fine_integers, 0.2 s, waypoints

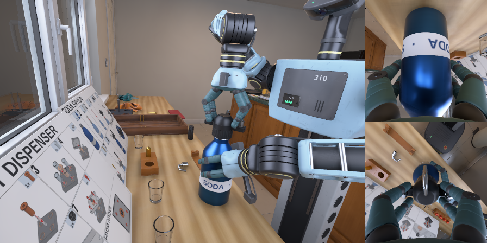R 440 -6 1114, 0 0 -100, -53 85 0, 54, tips 18 -36 131, 19 34 131, -19 35 131, -19 -35 131. L 440 -1 970, -7 -82 -57, 100 -8 1, 84, tips 18 49 131, 19 -51 132, -19 -51 132, -19 51 132. Base. Camera 758 378 1253, -43 -85 -31, -90 43 7
43988,-574,111363,8666,-30174,4,5401,1828,-3583,13098,1857,3438,13101,-1857,3454,13127,-1857,-3537,13126,44047,-62,96962,17179,15721,-8960,8405,1813,4948,13150,1857,-5076,13214,-1857,-5135,13180,-1857,5113,13190,0,0,0

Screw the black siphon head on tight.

44018,-557,112312,8670,-30171,7,5500,1807,-3520,13086,1857,3638,13101,-1857,3424,13145,-1857,-3428,13106,44170,-9,96676,17153,15784,-9005,6940,1807,141,12242,1757,1534,10921,-1957,1981,10682,-1857,-1582,10986,8,-12,-3
